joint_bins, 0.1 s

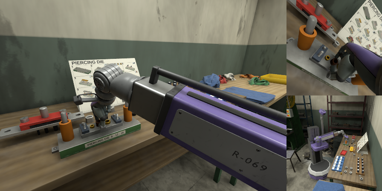R joints -68 105 59 -16 -71 27, 317 571 47, 0 0 -100, 74 67 0, 11, tips 18 25 105, 17 69 104, 7 33 75, -8 29 68, -18 31 60. Torso joints 471. Base. Camera -104 337 323, 93 14 -33, 15 -99 0

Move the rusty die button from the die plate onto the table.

128 128 128 128 128 128 34 128 128 128 128 127 128 128 129 130 129 128 130 128 129 132 128 128 128 128
